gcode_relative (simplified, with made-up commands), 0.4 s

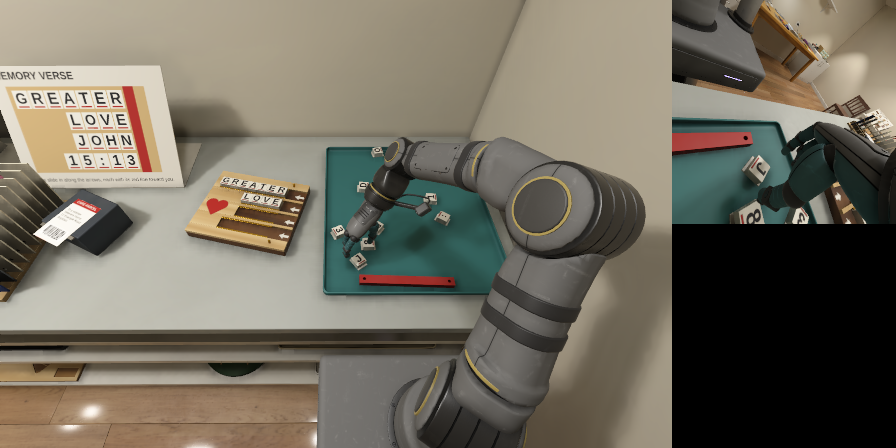R 392 108 56, 0 0 -100, -58 82 0, 33, tips 13 8 104, 13 71 105, 6 37 62. Base. Head 0 53. Camera 14 159 634, 61 0 -79, 0 -100 0

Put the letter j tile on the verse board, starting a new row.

G91 G1 X-4.7 Y-0.3 Z-12.2 A0.0 B0.2 C0.3 S28.0
M100 (thumb) -0.1 5.3 0.0
M100 (index) 0.0 -4.2 0.0
